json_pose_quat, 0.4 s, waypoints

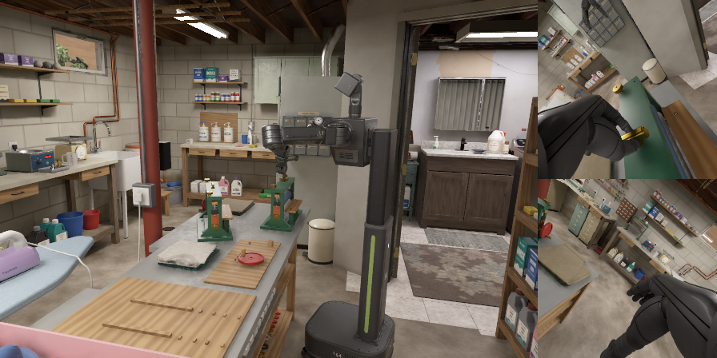R 543 -438 387, 14 13 -98, 93 32 17, 80, tips 13 -7 104, 17 86 105, 3 85 105, -11 86 102, -23 85 87. L 416 54 249, 0 -5 -100, -46 88 -5, 1, tips 13 -31 104, 13 -50 105, 5 -37 53, -9 -36 47, -18 -35 43. Base. Camera -488 1894 667, 47 -86 -20, -88 -48 2
{"right": {"position": [0.543, -0.438, 0.387], "rotation": [0.018, 0.575, 0.813, 0.093], "gripper": 0.080, "thumb": [0.013, -0.007, 0.104], "index": [0.017, 0.086, 0.105], "middle": [0.003, 0.085, 0.105], "ring": [-0.011, 0.086, 0.102], "little": [-0.023, 0.085, 0.087]}, "left": {"position": [0.416, 0.054, 0.249], "rotation": [0.005, 0.239, -0.971, 0.025], "gripper": 0.001, "thumb": [0.013, -0.031, 0.104], "index": [0.013, -0.050, 0.105], "middle": [0.005, -0.037, 0.053], "ring": [-0.009, -0.036, 0.047], "little": [-0.018, -0.035, 0.043]}, "base": [0.000, 0.000, 0.000]}

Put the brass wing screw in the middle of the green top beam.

{"right": {"rotation": [0.018, 0.575, 0.813, 0.089], "gripper": 0.081, "thumb": [0.013, -0.008, 0.104], "middle": [0.003, 0.086, 0.105], "ring": [-0.011, 0.087, 0.102], "little": [-0.023, 0.084, 0.088]}, "left": {"position": [0.414, 0.056, 0.248], "rotation": [0.000, 0.239, -0.971, 0.001], "gripper": 0.005, "thumb": [0.013, -0.029, 0.105], "index": [0.014, -0.054, 0.106], "middle": [0.005, -0.038, 0.053], "ring": [-0.008, -0.034, 0.047], "little": [-0.018, -0.034, 0.044]}}
